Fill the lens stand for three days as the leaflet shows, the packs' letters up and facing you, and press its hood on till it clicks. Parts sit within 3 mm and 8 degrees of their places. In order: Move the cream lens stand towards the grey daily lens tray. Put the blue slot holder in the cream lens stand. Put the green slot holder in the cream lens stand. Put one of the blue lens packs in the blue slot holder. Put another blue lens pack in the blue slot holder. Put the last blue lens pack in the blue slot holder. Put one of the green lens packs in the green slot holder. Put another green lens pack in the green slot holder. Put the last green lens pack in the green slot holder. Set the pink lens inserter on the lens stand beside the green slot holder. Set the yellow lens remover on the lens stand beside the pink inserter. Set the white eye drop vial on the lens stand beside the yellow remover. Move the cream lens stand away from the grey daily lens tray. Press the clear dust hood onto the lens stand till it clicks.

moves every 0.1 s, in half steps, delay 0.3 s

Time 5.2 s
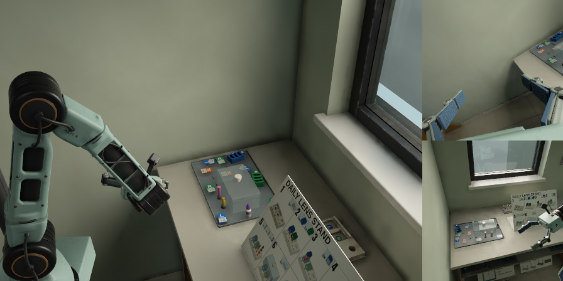C535 R432704495465548581592532521138e415595421

hold
B501501501
B503505503
B506510506
B508514509
B511518512
B514522514
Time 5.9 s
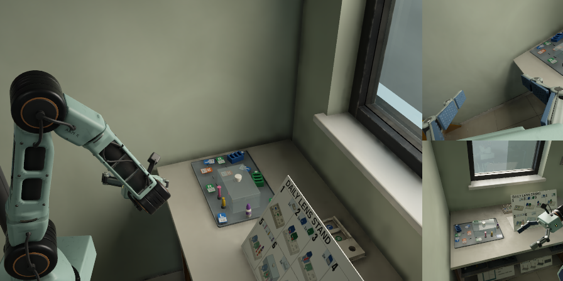C535 R433704497465547581592532521138e416595422

B516526516
B518530518
B519533520
B520534522
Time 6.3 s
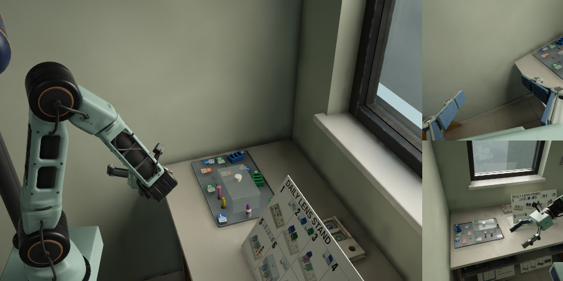C535 R435704507462548579591532525138e420595431

B521536523
B522537523
B522537524
B521536523
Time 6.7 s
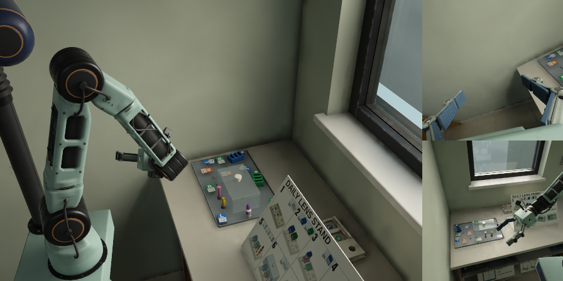C535 R437704525457548577590532531138e427595448

B521536523
B520534522
B519533521
B518529518
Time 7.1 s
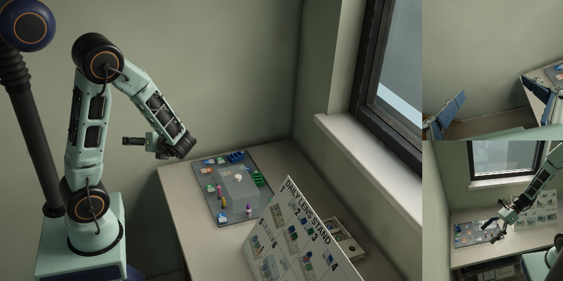C535 R438704546451548573587532537138e434595467

B516526516
B514523515
B511519513
B509514509
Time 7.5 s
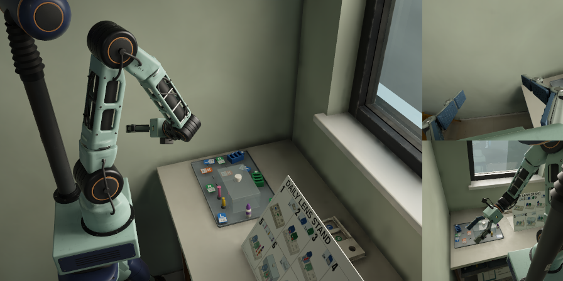C535 R437704563447548570585532542138e438595485

B506510506
B503506503
hold
hold
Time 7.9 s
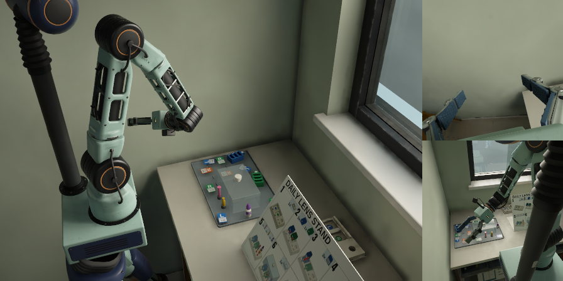C535 R437704573445548568583532545138e440595496

hold
hold
hold
R515506497497500497500
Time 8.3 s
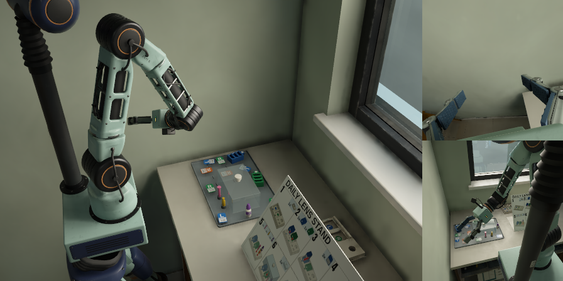C535 R436704574444548568583532546138e441595498

R536512493491498495500
R560520489485498493500
R577528485479498488500
R593534480476498486500
R606536477473498483500
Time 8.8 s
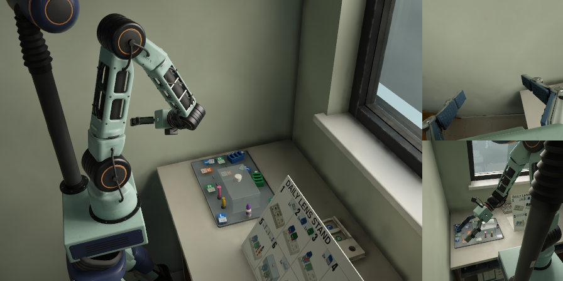C535 R440705573445551566583532545138e442595498

R613538475471496482500
R615538472469496480490
R614540471469498480500
R612540470471498479500
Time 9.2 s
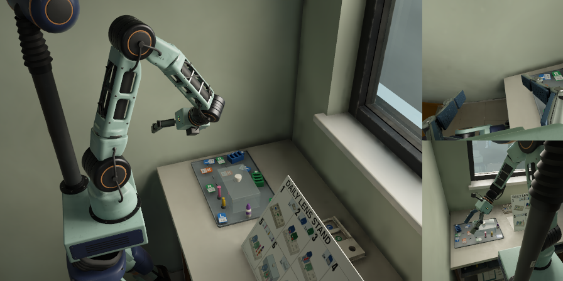C535 R460712569450566555586531541138e448598501

R612540467471498479500
R613538465471496479500
R610538466472496480500
R611540464471498479500
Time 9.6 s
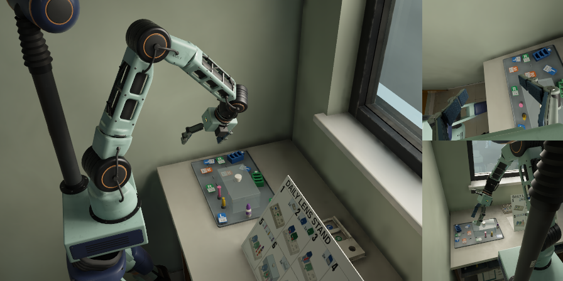C535 R485720563459583537589527537128e457603507

R611540461471498479500
R610540460471496479500
R608540456472496477500
R608540456472496477500
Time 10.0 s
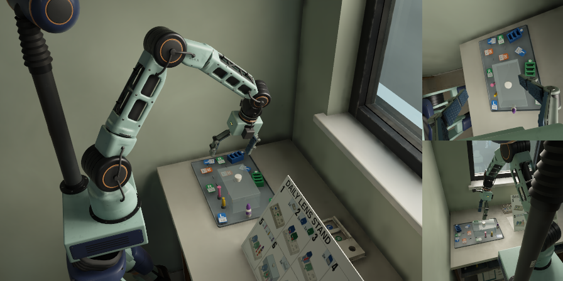C535 R510729555471594517592522533128e465611515

R606542452472496477500
R605542449472496477500
R602542446474496479500
R599542444474496479500
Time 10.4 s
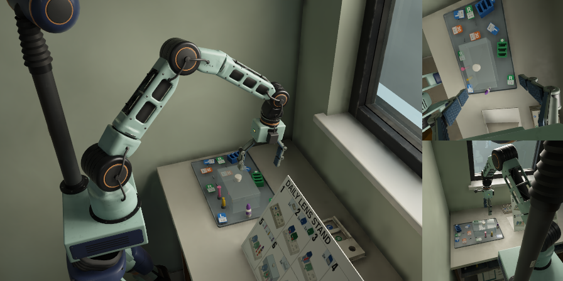C535 R534737545485599496594515532128e474622524

R592542443475498480500
R581540444479498481500
R563532451484496485500
R548526456487496487500
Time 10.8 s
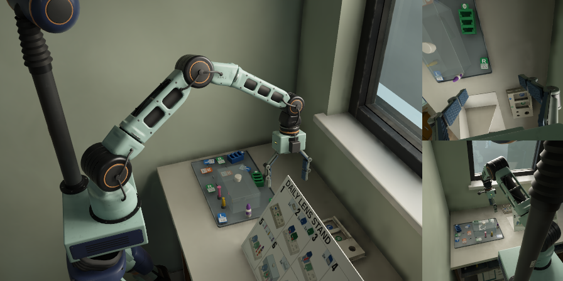C535 R557746533500597475595508532128e482637531

R532520467490498490500
R522516476492498494500
R512506489
hold
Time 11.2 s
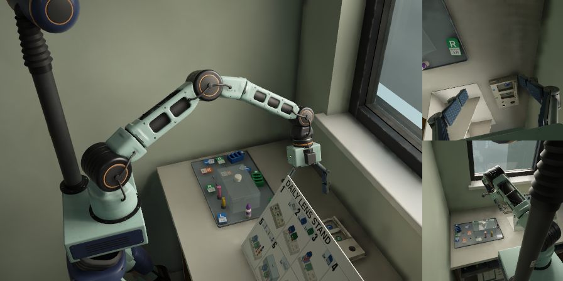C535 R572753522511592463595502533128e488649532

R498500499
hold
R503502497
R517504485
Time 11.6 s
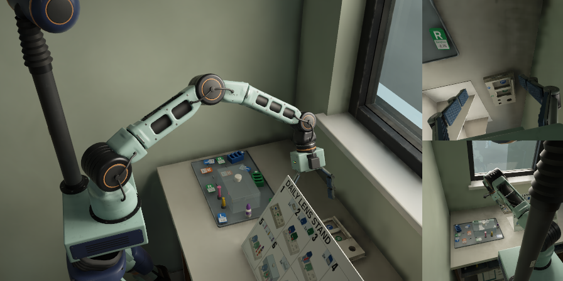C535 R575756519514591460594500533128e489652533

R531510468501502498500
R540522447
R544530433
R540536425
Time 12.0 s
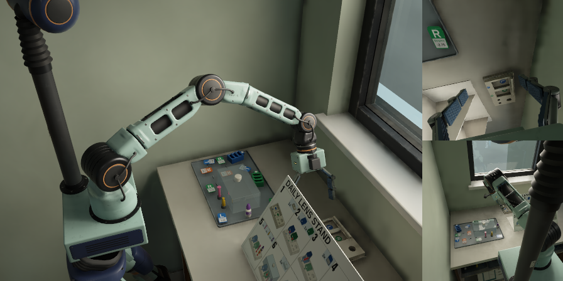C535 R577756518514591460594500533128e490653532

R532542425
R520542437
R514536454
R508528471
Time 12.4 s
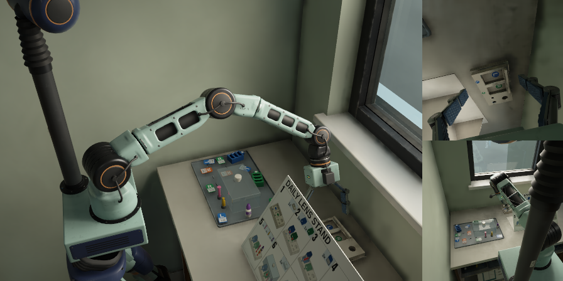C535 R586762504514591460595500532128e497660524

R504522483
R502510494
R501504498
hold
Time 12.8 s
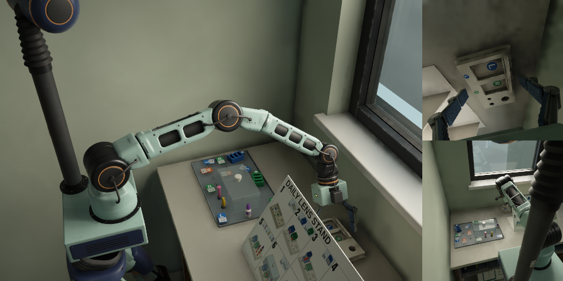C535 R589770493514591460595500532128e501666518

R500500500500500500469
hold
hold
hold
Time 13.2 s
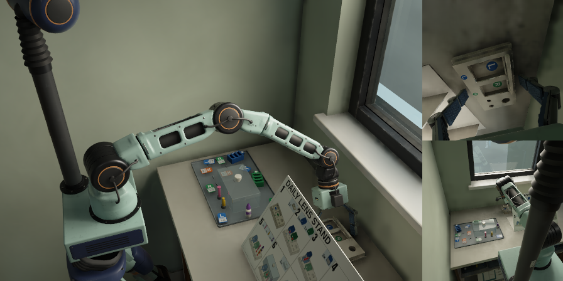C535 R590772492514591460595499533128e502667517

hold
hold
hold
hold
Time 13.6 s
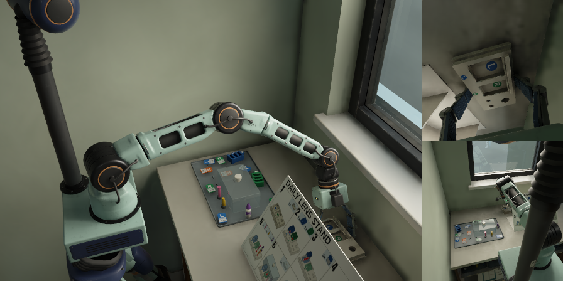C535 R590771492514591460595499533107e502667517

R500498500
R500494500
R500488500
R500484500
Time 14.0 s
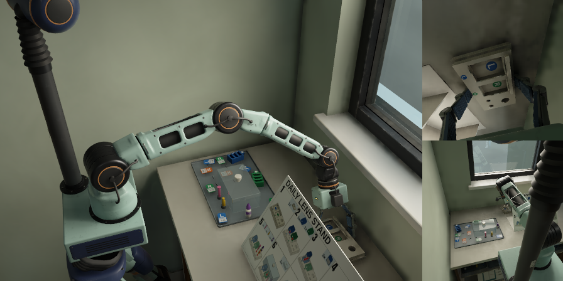C535 R589771492514591460594499533107e502667517

R503482500
R503484500
hold
R500486503
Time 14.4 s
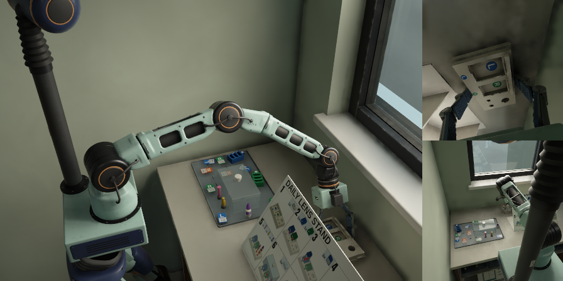C535 R589771492514591460595500532107e502666517

hold
hold
hold
R494490513
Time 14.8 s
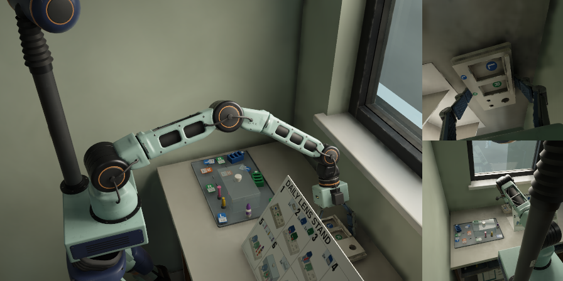C535 R590769492514591461595500533107e502666517

R489486530
R484484554
R478486572
R472488588
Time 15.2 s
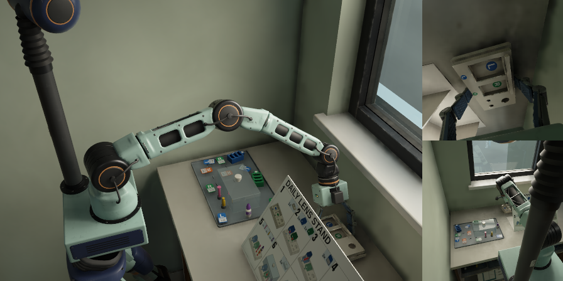C535 R589769494514591461595500533107e501665518

R470490597498502499500
R470492597
R472496595
R472500588
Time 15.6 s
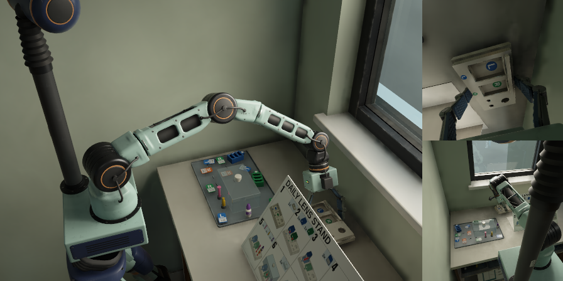C535 R584767511514591460595499532107e497664526

R476502578
R481504562
R486506546
R491506527
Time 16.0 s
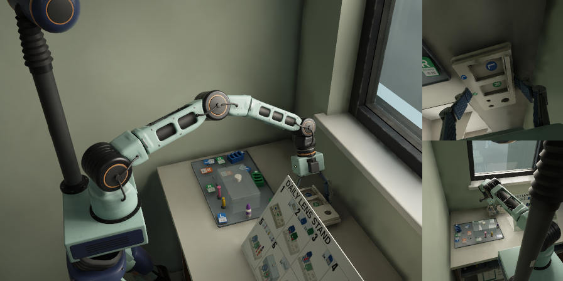C535 R578768531514590460595499532107e492667535

R496506512
R497502503
R499498502
hold
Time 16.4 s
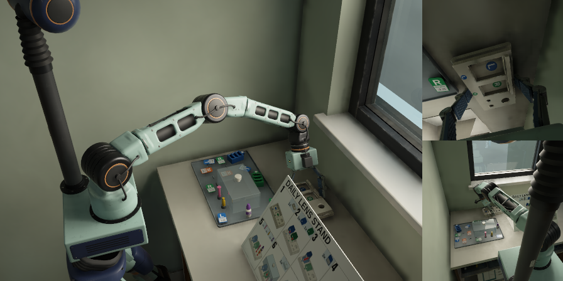C535 R575771540514591460595499532107e490672538

R500500500500502500517
hold
hold
hold
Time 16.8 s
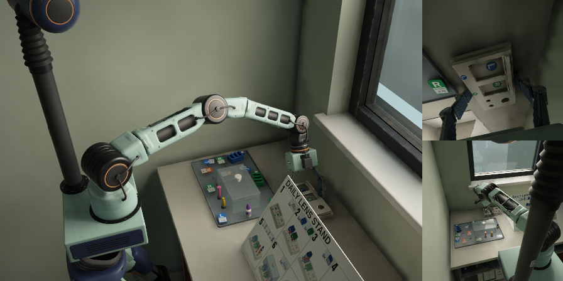C535 R575771540514591460595499532107e490673538

hold
R498502499
hold
hold
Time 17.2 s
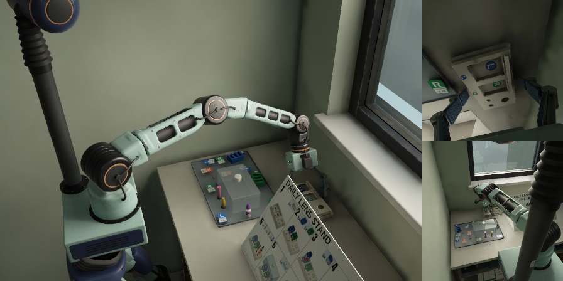C535 R575771540514591460595499531124e490673538

hold
R500484500
R500468500
R500454500
R497450503499498502500
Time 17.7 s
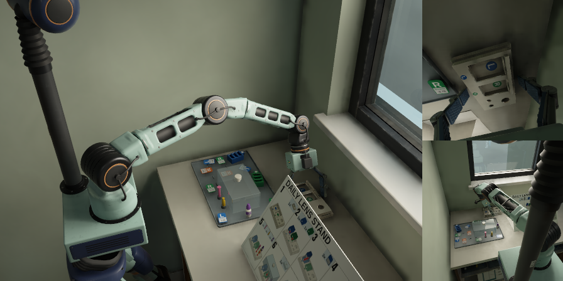C535 R575771540514591460595499531124e490673538

R482454522499488507500
R463466539500474513500
R452476554498458519500
R448484558496444525500
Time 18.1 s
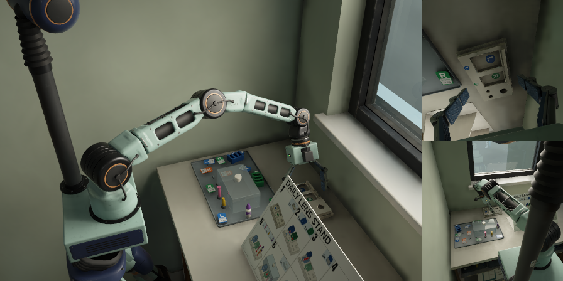C535 R575762540514591460595500532124e489667538

R449490557497436529500
R453492552498432532500
R455494549498430532500
R458498546497432529497
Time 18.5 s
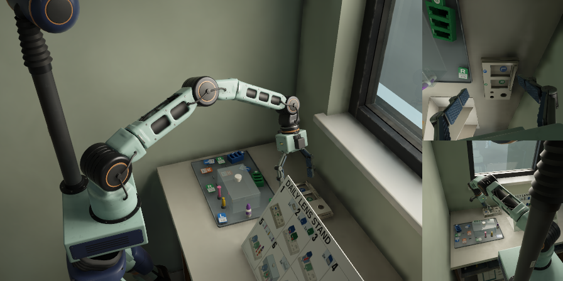C535 R565757551513592463580512559124e483658542

R462498544499430527500
R463498542500430526487
R463500539500430526500
R464500538500428526484
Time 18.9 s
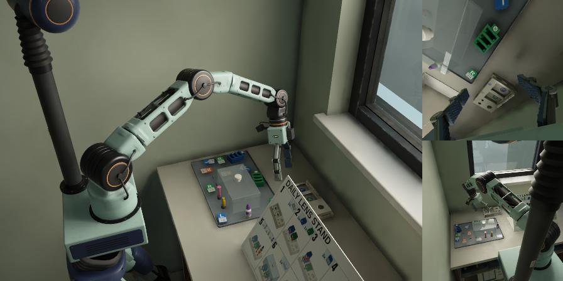C535 R555756562511594467535527590123e480652543

R468500536500428526500
R468498536500428523484
R468500536500428523500
R468502536501428521483
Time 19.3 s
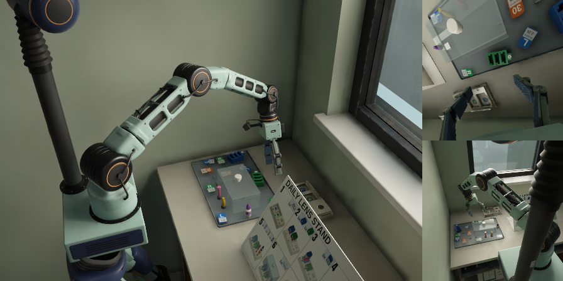C535 R547755570510595472477530593104e479648542

R471502533501428521500
R470500530502428520484
R472500531502428520500
R472502531502426520484
